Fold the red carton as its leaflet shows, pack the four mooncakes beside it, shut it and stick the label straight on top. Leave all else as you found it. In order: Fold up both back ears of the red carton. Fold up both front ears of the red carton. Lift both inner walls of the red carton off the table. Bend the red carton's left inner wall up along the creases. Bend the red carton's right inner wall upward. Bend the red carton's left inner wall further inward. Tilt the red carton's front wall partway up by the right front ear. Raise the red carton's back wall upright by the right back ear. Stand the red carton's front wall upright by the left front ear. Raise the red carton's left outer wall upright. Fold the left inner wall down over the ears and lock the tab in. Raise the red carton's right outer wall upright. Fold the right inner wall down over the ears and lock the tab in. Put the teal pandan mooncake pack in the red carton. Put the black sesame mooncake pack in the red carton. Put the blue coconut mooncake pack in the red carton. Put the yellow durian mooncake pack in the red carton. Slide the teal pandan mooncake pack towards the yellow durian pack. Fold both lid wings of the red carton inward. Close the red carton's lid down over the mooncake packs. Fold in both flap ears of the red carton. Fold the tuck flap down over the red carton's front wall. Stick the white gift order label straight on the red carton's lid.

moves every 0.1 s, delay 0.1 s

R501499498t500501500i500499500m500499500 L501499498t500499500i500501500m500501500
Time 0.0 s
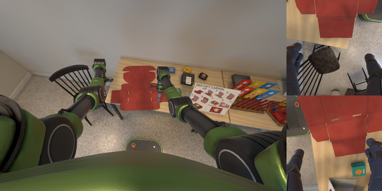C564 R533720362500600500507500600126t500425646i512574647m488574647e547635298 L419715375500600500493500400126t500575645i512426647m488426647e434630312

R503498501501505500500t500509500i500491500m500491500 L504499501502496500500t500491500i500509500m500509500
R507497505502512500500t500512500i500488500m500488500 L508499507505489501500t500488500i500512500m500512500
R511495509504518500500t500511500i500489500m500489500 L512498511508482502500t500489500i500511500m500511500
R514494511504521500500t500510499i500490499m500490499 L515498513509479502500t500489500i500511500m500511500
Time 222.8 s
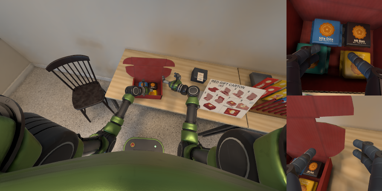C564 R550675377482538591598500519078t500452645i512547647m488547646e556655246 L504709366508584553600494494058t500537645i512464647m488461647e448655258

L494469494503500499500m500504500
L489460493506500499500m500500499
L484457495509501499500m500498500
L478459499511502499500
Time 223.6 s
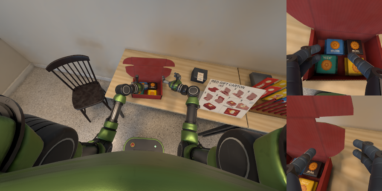C564 R549675377482538591598500519078t500452645i512547647m488547646e556655246 L492687368514571569599493487056t500537645i512464647m488464647e445655249

L454480523522509499500
L453480523522509499500
L454480523522509499500
L456481522521509499500
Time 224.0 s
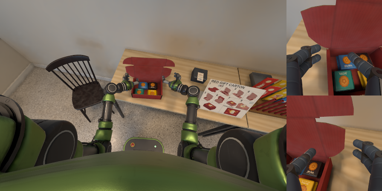C564 R550675377482538591598500519078t500452645i512547647m488547646e556655246 L476680376524552582597496474056t500537645i512464647m488464647e445655248

L469486515515506499500
L484493507508503500500
L496497501
hold
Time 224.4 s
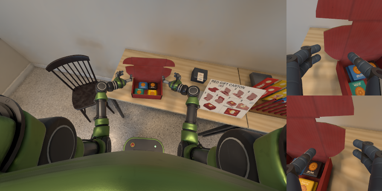C564 R550675377482538591598500519078t500452645i512547647m488547646e556655245 L467675381530538588595500467056t500537645i512464647m488464647e445655252

hold
hold
hold
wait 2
R487505492494503498500t500492500i500508500m500508500
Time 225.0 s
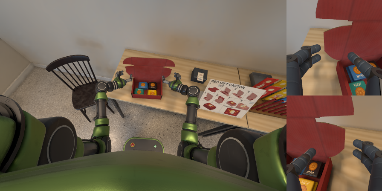C564 R550675377482538591598500519078t500452645i512547647m488547646e556655246 L467675381530538588595500468056t500537645i512464647m488464647e444655252

R473510485487506497500t500483500i500516500m500516500
R462514479482509495500t500476500i500521500m500523500
R460514478481510495500t500481501i500520500m500519500 L500499498
R460515478481510495500t500489500i500514499m500513499
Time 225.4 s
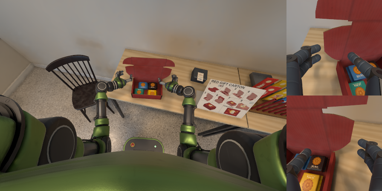C564 R543678373488549587599499514106t500438646i512560647m488561647e555655242 L467675381530538588595500468056t500537645i512464647m488464647e444655252

R460515479481510495500t500495500m500505500
R461516479481510496500i500502500m500502500
R461516480481510496500
R461517483482509496500
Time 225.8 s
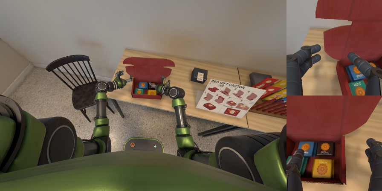C564 R529684366502567574600495502126t500425646i512574646m488574646e555655240 L467675381530538588595500468056t500537645i512464647m488464647e445655252

R461519487483507497500
R462523493486505498500
R463525498488503499500
R464527503489502500500
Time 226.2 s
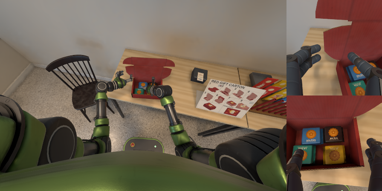C564 R516691361511580559599490494126t500425646i512574647m488574646e554655246 L467675381530538588595500468056t500537645i512464647m488464647e445655252

R465527505491501501500
R470526506493501501500
R475524505495500501500
R482521504
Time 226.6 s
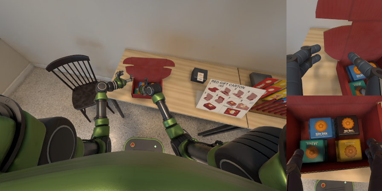C564 R504701362513586549599489493126t500425646i512574647m488574647e549654255 L467675381530538588595500468056t500537645i512464647m488464647e445655252

R487519502
R492515501
R497511500
R499508500
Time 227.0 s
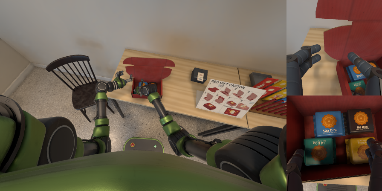C564 R499708364512588546599489493126t500426646i512574647m488574647e547653259 L467675381530538588595500468056t500537645i512464647m488464647e445655252

R501507500t500498499
R504505499
R508504499t500497499
R511504498t500498499
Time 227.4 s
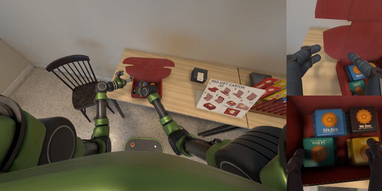C564 R499710364511588547599490494126t500426646i512574647m488574647e547653259 L467675381530538588595500468056t500537645i512464647m488464647e445655252

R512503498
R513503498
R513502497t500505502
R510502498t500506503
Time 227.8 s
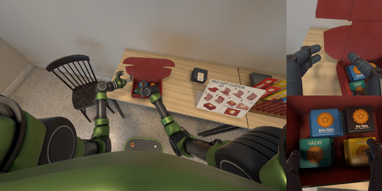C564 R502711364511588547599491494126t500420643i512574647m488574647e548654258 L467675381530538588595500468056t500537645i512464647m488464647e445655252

R506502498t500507503
Rt500508503
Rt500508504
Rt500508504
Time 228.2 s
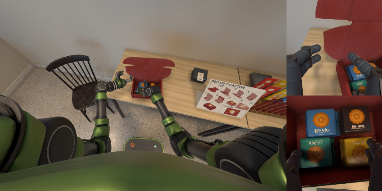C564 R504711364511588547599491494126t500422644i512574647m488574647e549654257 L467675381530538588595500468056t500537645i512464647m488464647e445655252

Rt500508504
Rt500508503
R503501498t500509502i500495500m500496500
R503491498t500514501i500488500m500488500
R504480497t500512500m500488500
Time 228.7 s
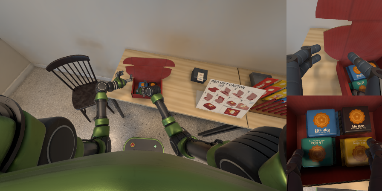C564 R504710364510588547599492494126t500425645i512573647m488573647e549654257 L467675381530538588595500468056t500537645i512464647m488464647e445655252

R509468496503500498500t500511499i500490499m500489499
R516461494507500499500t500509499i500490499m500489499
R524459492510499499500t500511500i500489500m500488500
R529460492512498499500t500512500i500488500m500487500
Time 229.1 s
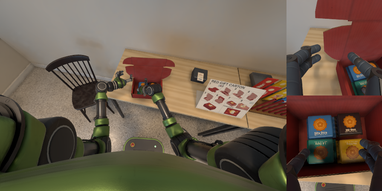C564 R506702363512586549599490493102t500440645i512559647m488558646e550654254 L467675381530538588595500468056t500537645i512464647m488464647e445655252

R534464496513497500500t500512500i500488500m500487500
R537470501515495501500t500511500i500488500m500488500
R540475508517493503500t500512500i500488500m500489500
R542480513518492504500t500505500i500495500m500495500
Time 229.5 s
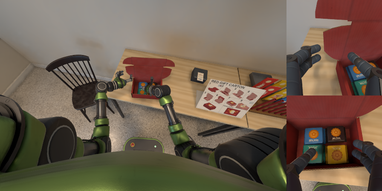C564 R517689362510578562600491496074t500454646i512545647m488543646e554655245 L467675381530538588595500468056t500537645i512464647m488464647e445655252

R543483517519491505500t500505500i500495500m500496500
R544484518519490505500i500498500
R544485518520490504500t500506500i500496500m500496500
R544484518520490504500t500501500i500499500m500499500
